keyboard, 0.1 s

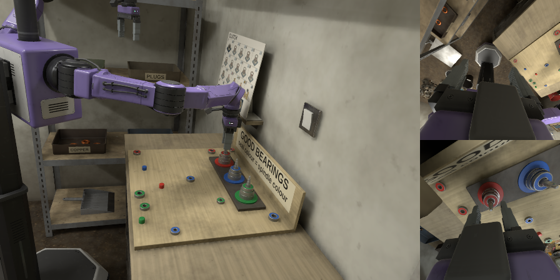R 122 506 1135, 0 100 0, 6 0 -100, 47. L -348 165 1439, 0 100 0, 78 0 -63, 94. Base. Camera 1481, 4 40 91, 99 -11 0

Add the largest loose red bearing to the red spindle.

R> a4 r9 w10 q1
